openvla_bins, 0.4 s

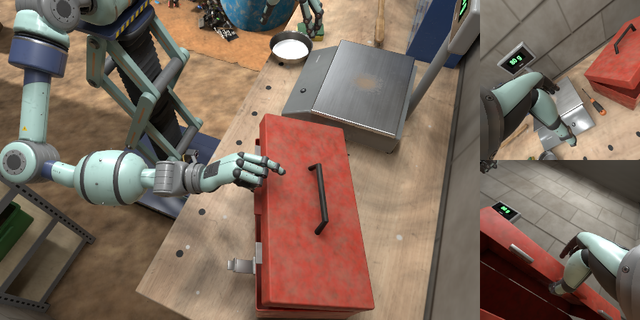R 62 40 657, 92 32 20, 35 -50 -80, 40, tips 14 8 124, 15 84 125, 6 43 74, -10 40 66. L 110 -306 740, 4 52 85, -91 -33 24, 96, tips 15 12 123, 21 -106 124, 4 -106 125, -13 -107 122. Camera 803, -4 -52 -85

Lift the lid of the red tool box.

139 90 116 129 147 116 91 128 129 128 128 128 128 128 128 128 128 128 128 128 128 128 128 128 128 255 128 128 128 128 128 128 128 128 128 128 128 128
